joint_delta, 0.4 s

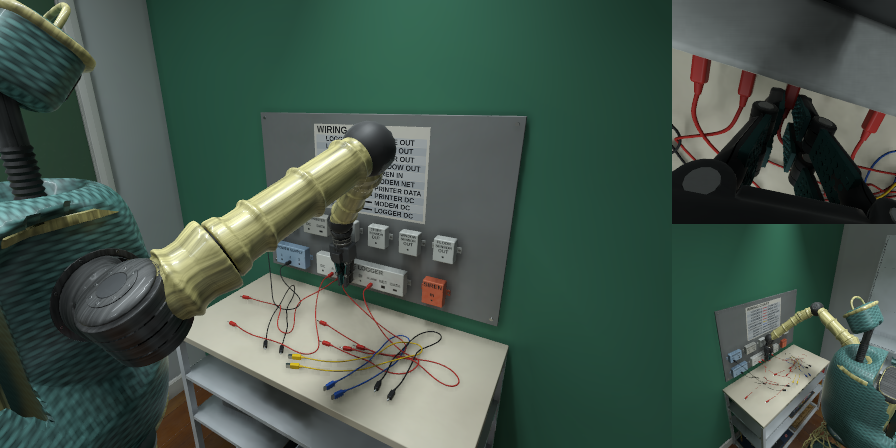R joints 116 18 37 89 -63 -46 50, 846 -109 126, 11 0 -99, 1 -100 0, 11. Torso joints 709. Camera -180 -747 766, 79 52 -34, 54 -84 -2

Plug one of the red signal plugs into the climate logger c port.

R499499500498501500499515
